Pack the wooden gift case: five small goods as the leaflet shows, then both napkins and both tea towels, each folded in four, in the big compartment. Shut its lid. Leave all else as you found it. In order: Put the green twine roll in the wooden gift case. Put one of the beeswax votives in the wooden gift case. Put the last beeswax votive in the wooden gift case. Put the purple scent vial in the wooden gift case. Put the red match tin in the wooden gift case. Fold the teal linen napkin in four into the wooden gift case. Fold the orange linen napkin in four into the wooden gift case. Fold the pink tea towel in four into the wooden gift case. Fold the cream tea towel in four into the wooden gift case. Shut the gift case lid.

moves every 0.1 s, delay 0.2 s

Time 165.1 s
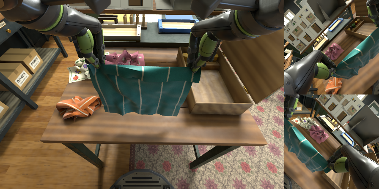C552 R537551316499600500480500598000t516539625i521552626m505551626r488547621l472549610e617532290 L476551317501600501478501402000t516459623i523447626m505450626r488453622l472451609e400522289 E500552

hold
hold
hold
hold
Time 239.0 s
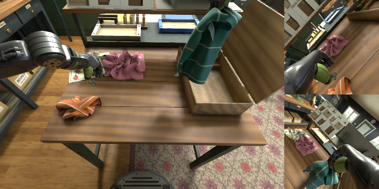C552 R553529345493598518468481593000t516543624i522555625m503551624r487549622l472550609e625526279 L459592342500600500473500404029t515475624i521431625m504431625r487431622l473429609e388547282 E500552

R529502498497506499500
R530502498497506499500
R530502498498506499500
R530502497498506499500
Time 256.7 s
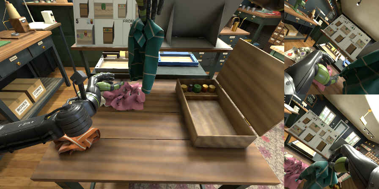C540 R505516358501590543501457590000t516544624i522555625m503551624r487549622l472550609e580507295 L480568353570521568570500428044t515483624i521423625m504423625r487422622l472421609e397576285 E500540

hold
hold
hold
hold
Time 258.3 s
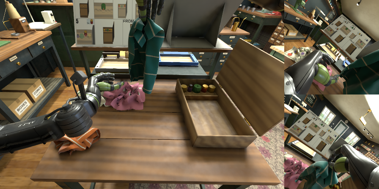C540 R505516358501590543501457590000t516544624i522555625m503551624r487549622l472550609e580507295 L480568353570521568570500428044t515483624i521423625m504423625r487422622l472421609e397577285 E500540

hold
hold
hold
hold
hold
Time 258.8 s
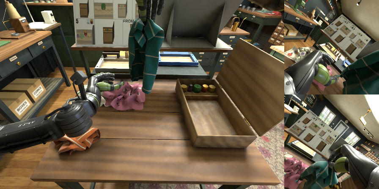C540 R505516358501590543501457590000t516544624i522555625m503551624r487549622l472550609e580507295 L480568353570521568570500428044t515483624i521423625m504423625r487422622l472421609e397577285 E500540

L506501502
L510502506e502506499
L515504510e507513502
L518505513
L519505515
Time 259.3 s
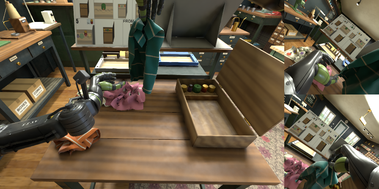C540 R505516358501590543501457590000t516544624i522555625m503551624r487549622l472550609e580507295 L482568354570521568570500428044t515483624i521423625m504423625r487422622l472421609e399578286 E500540

L519505515
L519505514
L519505513
L516504511
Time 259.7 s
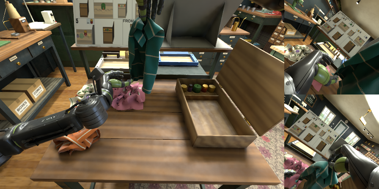C540 R505516358501590543501457590000t516544624i522555625m503551624r487549622l472550609e580507295 L489570361570521568570500428044t515483624i521423625m504423625r487422622l472421609e407582291 E500540

L511503508
L506501503
hold
hold
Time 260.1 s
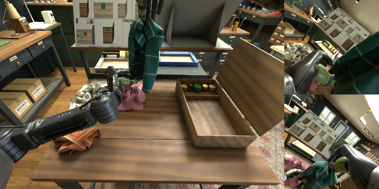C540 R505516358501590543501457590000t516544624i522555625m503551624r487549622l472550609e579507295 L495572366570521568570500428044t515483624i521423625m504423625r487422622l472421609e414584295 E500540

hold
L501501500t500495500i500504500m500505500r500505500l500506500
hold
Lt500495500i500504500m500505500r500506500l500506500
L501501499t500496500i500504500m500505500r500506500l500506500
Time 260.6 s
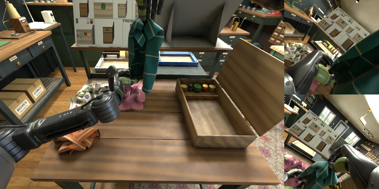C540 R505516358501590543501457590000t516544624i522555625m503551624r487549622l472550609e579507295 L496572366570521568570500428040t515481624i521426625m504426625r487425622l472424609e414584295 E500540

Lt500497500i500504500m500505500r500506500l500505500
Lt500497500i500504500m500505500r500506500l500505500
Lt500497500i500504500m500505500r500506500l500505500
Lt500496500i500504500m500505500r500506500l500505500
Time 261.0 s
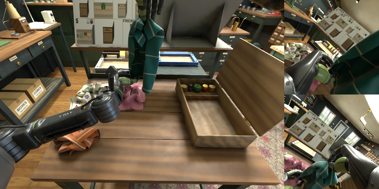C540 R505516358501590543501457590000t516544624i522555625m503551624r487549622l472550609e579507295 L496572366570521568570500428029t515476624i521431625m504432625r487433622l472431609e414584295 E500540

Lt500496500i500504500m500505500r500506500l500505500
Lt500496500i500504500m500505500r500506500l500505500
Lt500496500i500504500m500505500r500506500l501505500
Lt500496500i500504500m500505500r500506500l501505500
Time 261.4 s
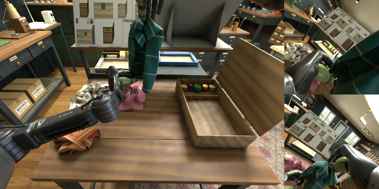C540 R505516358501590543501457590000t516544624i522555625m503551624r487549622l472550609e580507295 L496572366570521568570500428020t515472624i521436625m504439625r487440622l472438609e414584295 E500540

Lt500496500i500504500m500506500r500506499l500505500
Lt500496500i500504500m500506500r500505499l500505500
Lt500496500i500504500m500506500r500506500l500505500
Lt500495500i500504500m500506499l500505500
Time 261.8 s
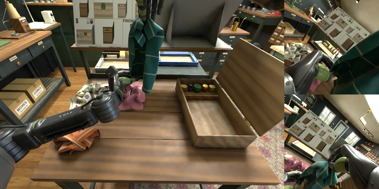C540 R505516358501590543501457590000t516544624i522555625m503551624r487549622l472550609e580507295 L496572366570521568570500428009t515467624i521441625m504445626r487448622l472444609e414584295 E500540

Lt499495500i500505500m500505499l500505500
Lt499495500i500505500
Lt500495500i500505500m500502500
Lt500494500i500505499
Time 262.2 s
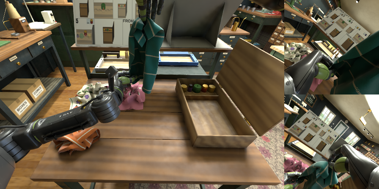C540 R505516358501590543501457590000t516544624i522555625m503551624r487549622l472550609e580507295 L496572366570521568570500428000t515462625i521446625m504452625r487453622l472450609e414584295 E500540

Lt500493500i500506499
Lt500494499i499503499
Lt501484494i498509497m501505498
Lt503471488i498517493m501508495
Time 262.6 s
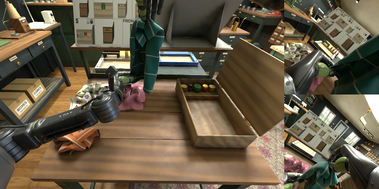C540 R505516358501590543501457590000t516544624i522555625m503551624r487549622l472550609e580507295 L496572366570521568570500428000t515461626i522448626m504451626r487453622l472451609e414584295 E500540

Lt504464484i498520491m501510494
Li500520491
hold
hold
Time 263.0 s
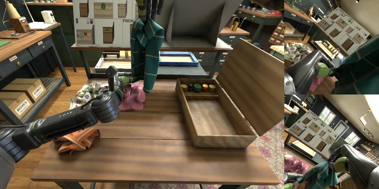C540 R505516358501590543501457590000t516544624i522555625m503551624r487549622l472550609e579507295 L496572366570521568570500428000t514458625i519447626m502453625r487453622l472451609e414584295 E500540

hold
hold
hold
hold
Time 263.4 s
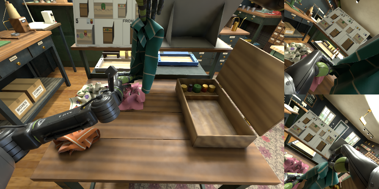C540 R505516358501590543501457590000t516544624i522555625m503551624r487549622l472550609e579507295 L495572366570521568570500428000t514454625i522446627m502453625r487453622l472451609e414584295 E500540

hold
hold
hold
hold
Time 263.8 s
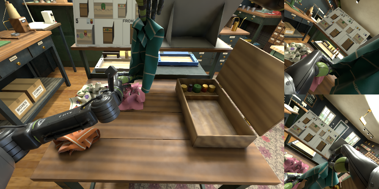C540 R505516358501590543501457590000t516544624i522555625m503551624r487549622l472550609e579507295 L495572366570521568570500428000t513454624i522446627m502452625r487453622l472451609e414584295 E500540

hold
hold
hold
hold
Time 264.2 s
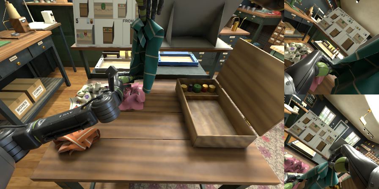C540 R505516358501590543501457590000t516544624i522555625m503551624r487549622l472550609e579507295 L496572366570521568570500428000t513454624i522446627m502452625r487453622l472451609e414584295 E500540

hold
hold
hold
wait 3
R503500498500499500500 L499498498500502503500
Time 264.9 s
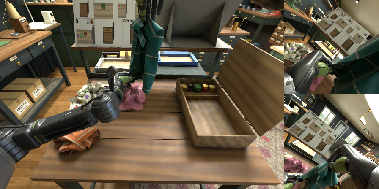C540 R505516358501590543501457590000t516544624i522555625m503551624r487549622l472550609e579507295 L496572366570521568570500428000t513454624i522446627m502452625r487453622l472451609e414584295 E500540

R505500497 L495494497499504506500
R507501496500498500500 L491490496498507509500e474477491
R508501496500497500500 L489487494497509511500e468471488
R509501496500497501500 L488486494497509512500e470470487
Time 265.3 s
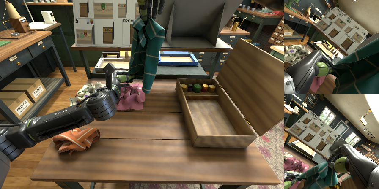C540 R506516357501590543500457590000t516544624i522555625m503551624r487549622l472550609e580507295 L494570366571526565567503426000t513454624i522445627m502452625r487453622l472451609e412582295 E500540

R509501495499497501500 L488486493498510512500
R509501496499497500500 L488485493498510512500
R509500496500497500500 L488485494497510512500
R509500496500497500500 L489486494497509512500
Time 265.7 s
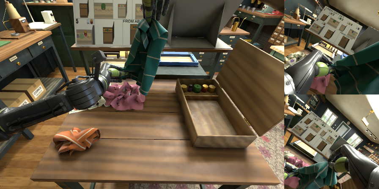C540 R509517356498591542496458591000t516544624i522555625m503551624r487549622l472550609e585509295 L488565363574541554554511417000t513453624i522445627m502452626r487453622l472451609e402571292 E500540

R509501495500496500500 L488486494497509513500
R509501495500496500500 L488486494497510513500
R509501496500497500500 L489486494497510512500m503510495
R509501496500497500500 L489486494498509512500
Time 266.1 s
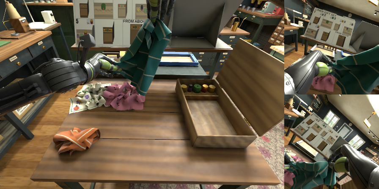C540 R512516355496591542491458590000t516544624i522555625m503551624r487549622l472550609e590510294 L483560360572556541540516410000t513453624i522445627m502452626r487453622l472451609e396561288 E500540

R508501496500497500500 L490485494498509512500
R509500495500497501500 L493484493497509512500
R509500495500497501500 L495483493498509513500
R510501495500497500500 L498481492501509514500e497482494
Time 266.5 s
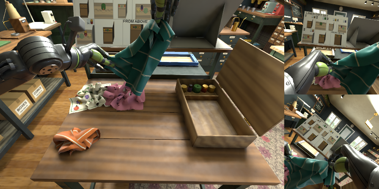C540 R515517353494591542487458590000t516544624i522555625m503551624r487549622l472550609e594512293 L477554358566570529524518404000t513453624i522445627m502451626r487453622l472451609e392552285 E500540

R511501494500496500500 L501479492503508514500
R512501494500496500500 L504477491504507513500
R512501494500497500500 L506476491505506513500
R512501494500497500500e501497498 L506475491505506514500
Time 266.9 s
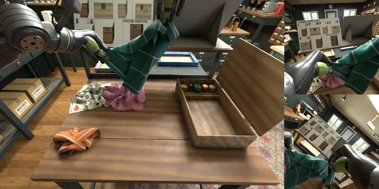C540 R519516351492591541483458589000t516544624i522555625m503551624r487549622l472550609e599514292 L476546355554581523508523403000t513452624i522445627m502451626r487453622l472451609e393544285 E500540

R511501493500496500500 L507474492505506514500
R511500493500496500500 L507475491505506514500
R511501493500496500500 L507476491504506514500
R512501493500496500500 L507475491504507514500
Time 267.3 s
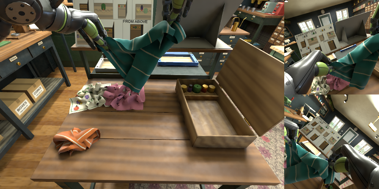C540 R523517349490591541478458588000t516544624i522555625m503551624r487549622l472550609e604516289 L477535351539588525493530405000t513452624i522445627m502451626r487453622l472451609e397536287 E500540

R512501494500497500500 L507475491505507513500
R511501494500497500500 L507476491505506513500
R511500494500497500500 L506477491505506513500
R510500494500497500500 L506481493504505511500
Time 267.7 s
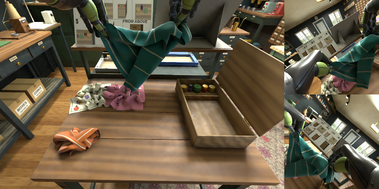C540 R527517347488591540474458587000t516544624i522555625m503551624r487549622l472550609e609518287 L479524348524593528478534409000t513452624i522445627m502451626r487453622l472451609e402528289 E500540

R507501495 L505486495503504508500
R504501498500499500500 L503493497
R502501499 L501498498
hold
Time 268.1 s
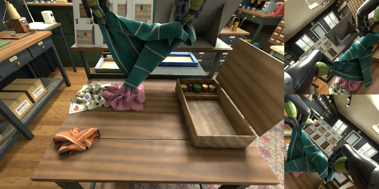C540 R530517345487591540471458586000t515544624i522555625m503551624r487549622l472550609e612520285 L480517346512594532467534412000t513452624i522445627m502451626r487453622l472451609e407521290 E500540

hold
hold
hold
hold
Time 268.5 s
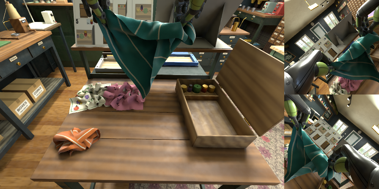C540 R530517345487591540470458586000t515544624i522555625m503551624r487549622l472550609e612520285 L480517346512594532467534412000t513452624i522445627m502451626r487453622l472451609e407521290 E500540

hold
hold
hold
hold
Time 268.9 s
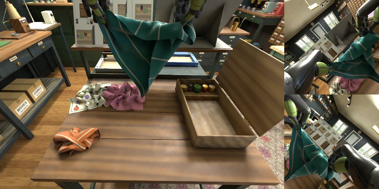C540 R530517345487591540470458586000t515544624i522555625m503551624r487549622l472550609e612520285 L480517346513594532467534412000t513452624i522445627m502451626r487453622l472451609e407521290 E500540

hold
hold
hold
hold
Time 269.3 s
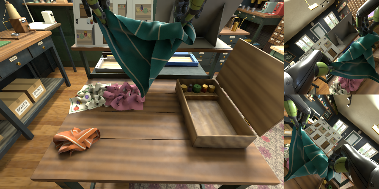C540 R530517345487591540470458586000t515544624i522555625m503551624r487549622l472550609e612520285 L480517346513594532467534412000t513452624i522445627m502451626r487453622l472451609e407521290 E500540

hold
hold
hold
hold
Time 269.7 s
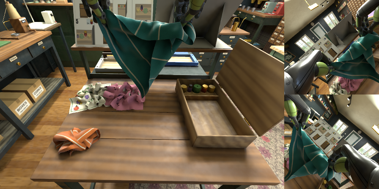C540 R530517345487591540470458586000t515544624i522555625m503551624r487549622l472550609e612520285 L480517346513594532467534412000t513452624i522445627m502451626r487453622l472451609e407521290 E500540

hold
Rt503525487i498485494m501495497r500501500l500501500
Rt501509495i499497498m501505500r499508501l498509501
Rt500485500i500514500m501514500r500518501l499522501
Rt500475501i500521500m501519501r499529501l500524500
